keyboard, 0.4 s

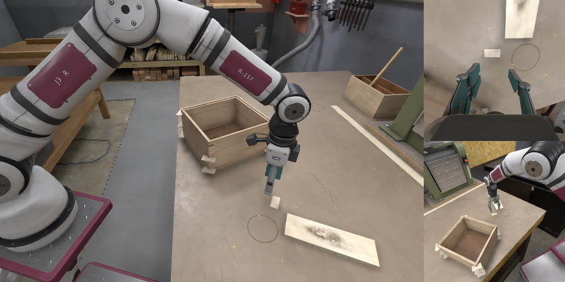R 169 467 422, 0 100 -1, -39 -1 -92, 57. Camera 1430, 0 61 79, 100 0 0

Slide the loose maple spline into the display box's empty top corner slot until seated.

> d19 f47 s5 e1
